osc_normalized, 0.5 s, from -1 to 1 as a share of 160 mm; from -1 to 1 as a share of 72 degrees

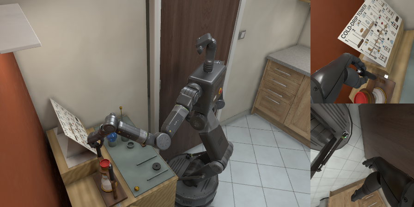R 91 -196 717, -81 -41 -42, 54 -26 -80, 96, tips 15 -12 123, 21 106 124, 4 106 125, -13 107 122, -28 104 102. L 345 707 1073, 2 -2 -100, -90 -44 -1, 16, tips 15 -30 124, 24 -62 125, 7 -60 125, -10 -43 56, -22 -42 51. Base. Camera -422 1314 2055, 42 -68 -59, -85 -53 0

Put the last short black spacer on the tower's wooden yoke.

[0.000, 0.000, 0.000, 0.000, 0.000, 0.000, -1.00, 0.000, 0.000, 0.000, 0.000, 0.000, 0.000, 0.000, 0.000, 0.000, 0.000, 0.000, 0.000, 0.000, 0.000, 0.000, 0.004, 0.003, 0.173, 0.000, 0.000, 0.000, 0.42, -0.006, 0.073, 0.008, 0.007, -0.068, 0.007, 0.001, -0.066, 0.007, 0.000, 0.004, 0.006, -0.002, 0.006, 0.006, 0.000, 0.000, 0.000]
